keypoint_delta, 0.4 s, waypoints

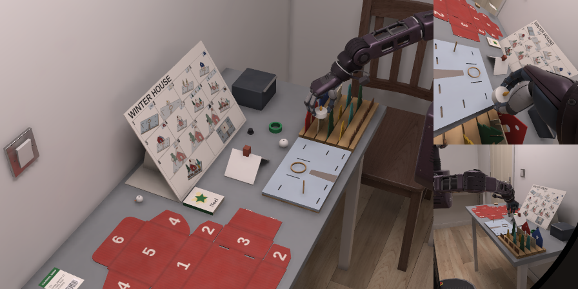R 249 1097 1490, -5 100 -2, -98 -5 -20, 32, tips 13 15 105, 20 60 106, 5 61 105, -8 34 50, -18 34 45. Base. Camera 1242, -3 63 78, 100 5 0

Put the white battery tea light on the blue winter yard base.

R450527421484500488512501517t500507499i500496499m500497499r500500500l500500500
